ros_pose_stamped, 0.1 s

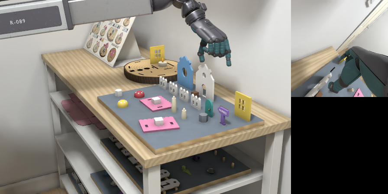R 763 -369 156, 6 1 -100, 32 -95 1, 55, tips 15 -3 122, 15 97 120, 7 36 87, -8 31 78, -18 32 70. Base. Camera 16 -1348 505, 42 83 -36, 89 -46 -3
pose: {position: {x: 0.7625, y: -0.3686, z: 0.1557}, orientation: {x: 0.986, y: 0.161, z: 0.031, w: 0.002}}
gripper: {position: 0.0547}
thumb: {thumb_x: 0.0150, thumb_y: -0.0028, thumb_z: 0.1220}
index: {index_x: 0.0151, index_y: 0.0973, index_z: 0.1202}
middle: {middle_x: 0.0065, middle_y: 0.0364, middle_z: 0.0866}
ring: {ring_x: -0.0083, ring_y: 0.0314, ring_z: 0.0778}
little: {little_x: -0.0185, little_y: 0.0318, little_z: 0.0701}
base: {forward: 0.0000, left: 0.0000, turn_left: 0.000}

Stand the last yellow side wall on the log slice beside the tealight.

pose: {position: {x: 0.7576, y: -0.4203, z: 0.1522}, orientation: {x: 0.995, y: 0.087, z: 0.036, w: 0.003}}
gripper: {position: 0.0545}
thumb: {thumb_x: 0.0150, thumb_y: -0.0036, thumb_z: 0.1222}
index: {index_x: 0.0151, index_y: 0.0979, index_z: 0.1204}
middle: {middle_x: 0.0065, middle_y: 0.0360, middle_z: 0.0864}
ring: {ring_x: -0.0084, ring_y: 0.0313, ring_z: 0.0772}
little: {little_x: -0.0181, little_y: 0.0313, little_z: 0.0696}
base: {forward: -0.0001, left: -0.0001, turn_left: 0.000}
